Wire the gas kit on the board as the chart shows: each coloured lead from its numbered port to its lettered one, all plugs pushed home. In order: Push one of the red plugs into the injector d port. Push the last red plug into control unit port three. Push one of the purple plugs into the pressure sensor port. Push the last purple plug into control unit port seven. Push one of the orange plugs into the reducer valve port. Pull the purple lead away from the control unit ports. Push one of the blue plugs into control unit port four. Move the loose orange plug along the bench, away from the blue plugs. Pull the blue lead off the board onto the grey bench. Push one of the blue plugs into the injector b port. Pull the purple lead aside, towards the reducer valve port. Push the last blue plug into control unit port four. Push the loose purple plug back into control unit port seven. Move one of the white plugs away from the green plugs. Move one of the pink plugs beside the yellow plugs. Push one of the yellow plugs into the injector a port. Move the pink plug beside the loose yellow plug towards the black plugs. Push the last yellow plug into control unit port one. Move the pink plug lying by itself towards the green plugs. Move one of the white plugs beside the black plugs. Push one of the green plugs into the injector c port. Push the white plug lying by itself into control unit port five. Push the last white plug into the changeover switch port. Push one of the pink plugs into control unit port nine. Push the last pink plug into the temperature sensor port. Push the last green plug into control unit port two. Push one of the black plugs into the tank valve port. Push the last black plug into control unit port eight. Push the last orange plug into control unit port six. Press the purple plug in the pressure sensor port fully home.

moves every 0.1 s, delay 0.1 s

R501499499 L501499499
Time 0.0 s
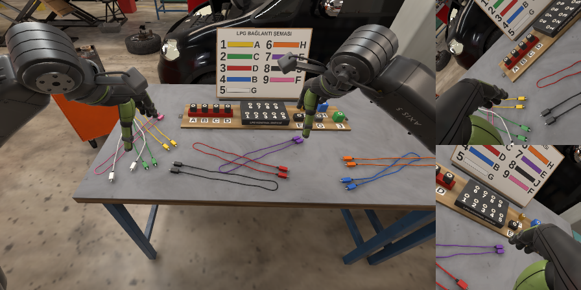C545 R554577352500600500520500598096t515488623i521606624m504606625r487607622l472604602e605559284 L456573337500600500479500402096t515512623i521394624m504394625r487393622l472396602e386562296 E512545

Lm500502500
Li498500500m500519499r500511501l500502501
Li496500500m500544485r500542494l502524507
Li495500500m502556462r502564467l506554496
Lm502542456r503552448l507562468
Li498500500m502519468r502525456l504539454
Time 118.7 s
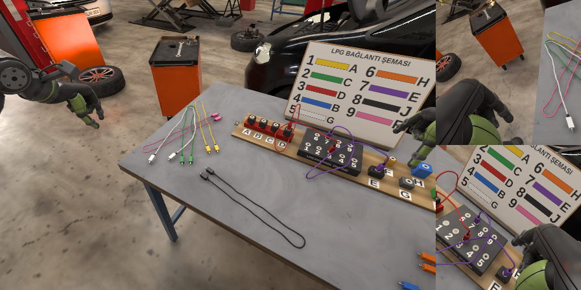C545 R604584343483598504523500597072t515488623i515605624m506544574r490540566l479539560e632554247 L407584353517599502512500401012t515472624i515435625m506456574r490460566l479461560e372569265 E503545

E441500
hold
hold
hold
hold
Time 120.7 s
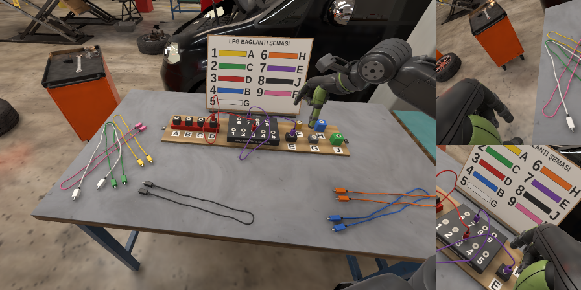C545 R563586369479598498490500599062t515493624i515596626m506544574r490540566l479539560e622553286 L371584315515599507545500411012t515472624i515435625m506456574r490460566l479461560e368569220 E484545

R539523471499503511500t500509500i500489500
R540523470500503511500t500511500i500488500
R540524471500503510500t500512500i500489500
R540525470499503510500t500510500i500488500e504490461
R540525470499504510500t500510500i500489500e502496465
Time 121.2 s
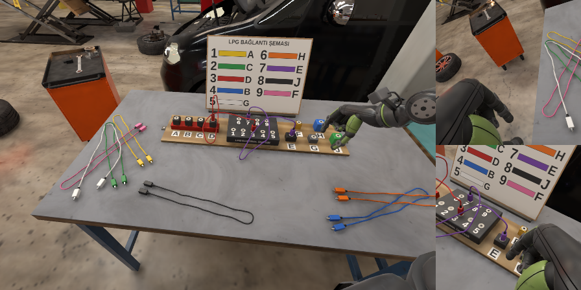C545 R582598355462592499495500600035t515510625i515577626m506544574r490540566l479539560e629545261 L371584315515599507545500411012t515472624i515435625m506456574r490460566l479461560e368569221 E484545

R540524471500503510500t500509500i500494500e501503468
R540524470500503510500t500510500i500496500e501513470
R538524471500503510500t500500499i500497500e500519473 Le500499499
R530525477500503510500t500507498i501489497m500500499r500500499l500500499e500520482
R521526483500502510500t500505500i500499500m500499500r500501500l501500500e498521490
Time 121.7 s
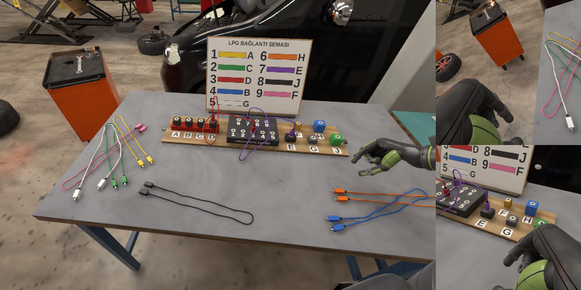C545 R603612339445583502502499600017t515523625i515566626m506544574r490540566l479539560e629549243 L371584315515599508545500411012t515472624i515435625m506456574r490460566l479461560e368569220 E484545

R510526491501502508500t501510499i501493498m500500499r500500499l500500499e499520497
R501528496500502505500t501517496i502487495m500500497r500500497l501501498e499523501
R497522500500501503500t499500500i499504500m499500500r500500501l500500501
R497515500m500500501r500500501l500500501
R498507500i498512504
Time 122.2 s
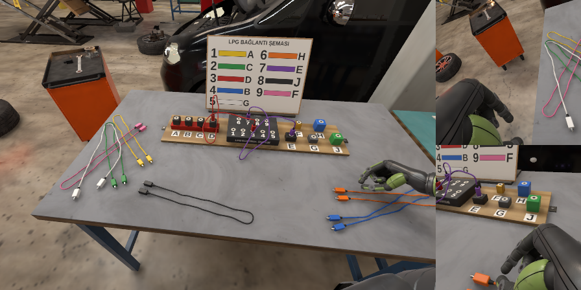C545 R608625335434575504506499600000t516537622i517553622m506544572r490540564l479539558e629560241 L371584315515599507545500411012t515472624i515435625m506456574r490460566l479461560e368569221 E484545

Rt500496501
hold
hold
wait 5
R493502501
R486505501500501499500
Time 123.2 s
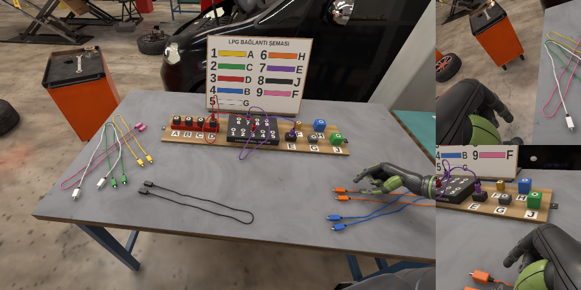C545 R608627335434575504506499600012t515528624i515566626m506544574r490540566l478539559e629560242 L371584315515599507545500411012t515472624i515435625m506456574r490460566l479461560e368569221 E484545

R483507502
R485508502499501499500
R488508502
R490508500500500499500
R492507500
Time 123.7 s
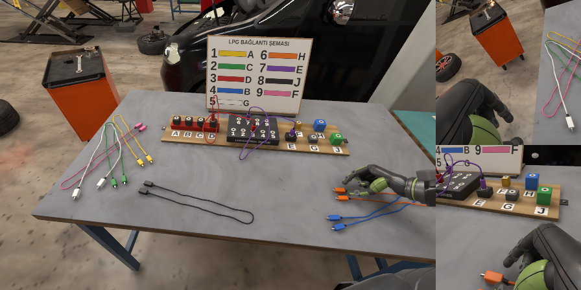C545 R601632335435576504507500600012t515528624i515566626m506544574r490540566l478539559e629560244 L371584315515599507545500411012t515472624i515435625m506456574r490460566l479461560e368569221 E484545

R493508500
R495505500
R497503500
R498504500
R498505500
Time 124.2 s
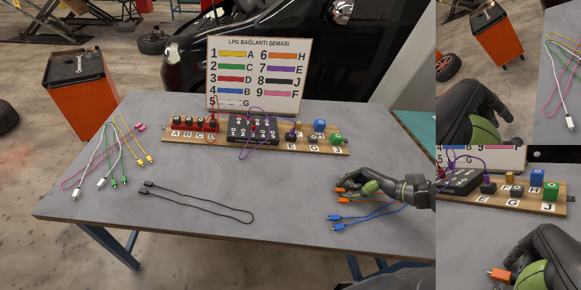C545 R598635336436577505507500600011t515529624i515565626m506544574r490540566l478539559e629561245 L371584315515599508545500411012t515472624i515435625m506456574r490460566l479461560e368569221 E484545

R499505499
hold
R498505499t498499501
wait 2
R498502499i499501499
R498500500
hold
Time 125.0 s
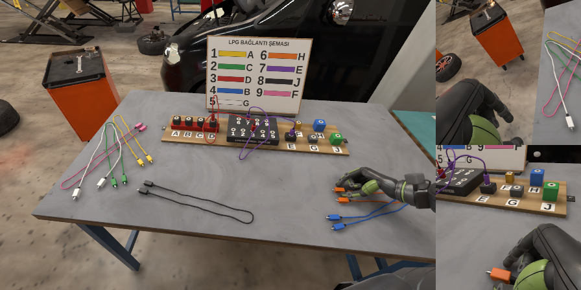C545 R598635336436577505507500600010t516529624i515566626m506544574r490540566l478539559e629561246 L371584315515599508545500411012t515472624i515435625m506456574r490460566l479461560e368569221 E484545

Rt498498500
R499502499i500500501
Rt499505500i500497501
Rt500505500
Ri501494500
Rt500506500i501493500
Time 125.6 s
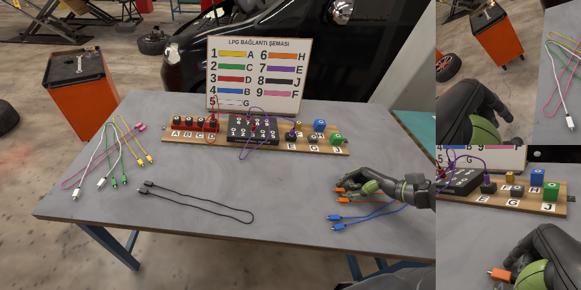C545 R598635336436577505507500600009t515530625i515564626m506544574r490540566l478539559e629561245 L371584315515599508545500411012t515472624i515435625m506456574r490460566l479461560e368569221 E484545

Rt499506500i501494500
Rt499507500i501494500
Rt499505498i500497499
Rt500516495i502486495m500500499r500500499l500500499
Rt501527489i504476489m500500497r500500497l501500497
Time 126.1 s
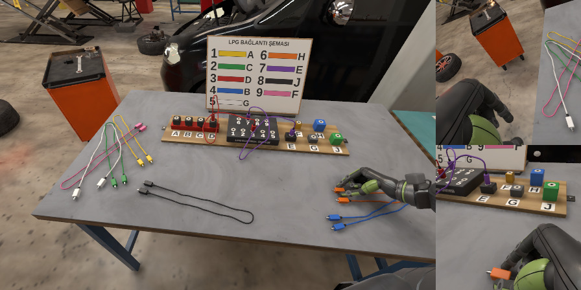C545 R598635336436577505507500600004t516532626i516558626m506544574r490540566l478539559e629561245 L371584315515599508545500411012t515472624i515435625m506456574r490460566l479461560e368569221 E484545

Rt502534484i506470484
Rm500500497r500500497
Rt502533485m500500497r500500497l501501498
Rm500500497l501501498
Rm500500497r500500497l500500498
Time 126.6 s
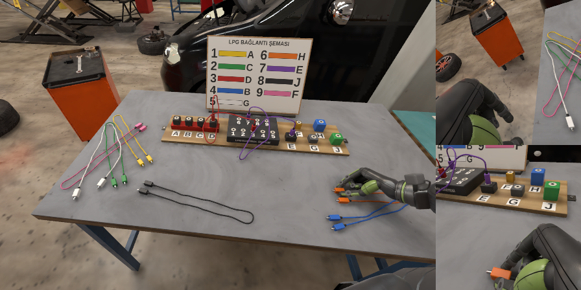C545 R597635336436577504507500600001t517534625i516556625m507544570r490540562l479540556e629561245 L371584315515599508545500411012t515472624i515435625m506456574r490460566l479461560e368569221 E484545

Rm500500497r500500497l500500498
R499500501
R499494501m500500497r500501497l500501498
R500486501
R500474500500499496500t502526490i504477490m500500497l500501498
R499464500500497492500t501518494i502485494r499501498
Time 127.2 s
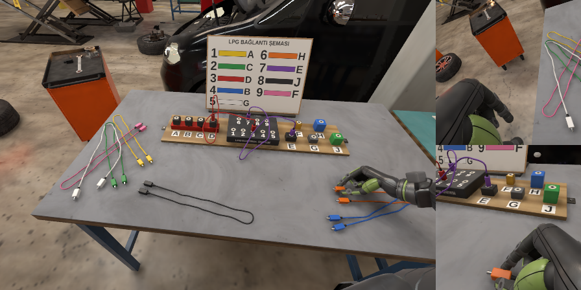C545 R597632336436577505507500600001t516534625i516556625m507544565r490541558l479540552e629560244 L371584315515599507545500411012t515472624i515435625m506456574r490460566l479461560e368569221 E484545

R497461505500495488500m500501498l500501499
R495463512499494484500t502521492i504481492r499501499
R493470522500494482500t502524491i504477490r500502500
R494477529501494482500t503527489i504474488
R494482532501493483500t504525491i500476489
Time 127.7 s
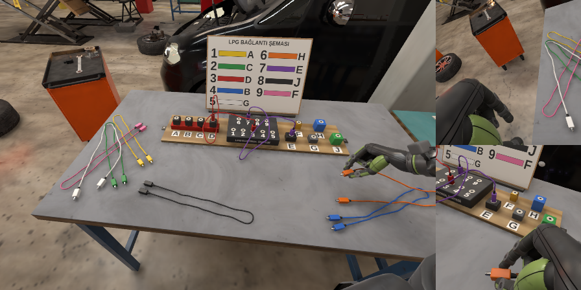C545 R597614341457590500499500600001t515535624i521557626m507545563r490542556l478542551e629544248 L371584315515599508545500411012t515472624i515435625m506456574r490460566l479461560e368569221 E484545

R494484532501493482500t506516495i500484493r500501499
R495486532502494482500i502485494
R495487531503494482500t505518494i503483493
R495488531503494482500t502517495i502485495
R495489531503494482500
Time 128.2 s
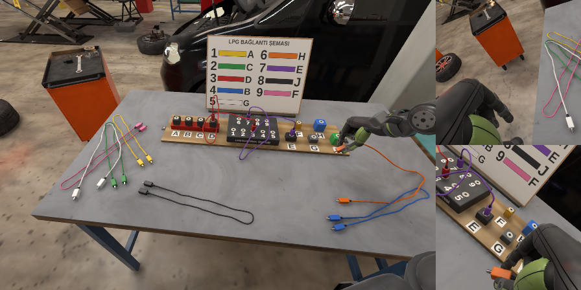C545 R595607358489599499486500599002t517534625i516557626m507545562r490543556l478542551e628545264 L371584315515599507545500411012t515472624i515435625m506456574r490460566l479461560e368569220 E484545

R494490531504494482500t501518494i503483494
R494492530505493482500t501520492i504479491
R494493530505493482500t502523491i505476489
R495494530505494482500t502526489i505473487
R495495530506494483500t502529488i505471486
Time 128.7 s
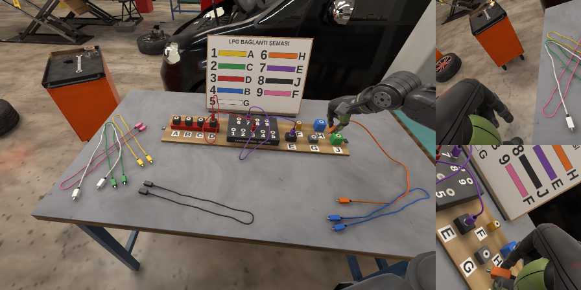C545 R594602376522597506473500596002t517534625i517557626m507545562r490543556l478542551e624554281 L371584315515599507545500411012t515472624i515435625m506456574r490460566l479461560e368569220 E484545

R495496530506494483500t503532486i507469484
R495498529507493482500
R495499528507493483500e485508522
R497502528508493483500e486506519
R501505526508494484500
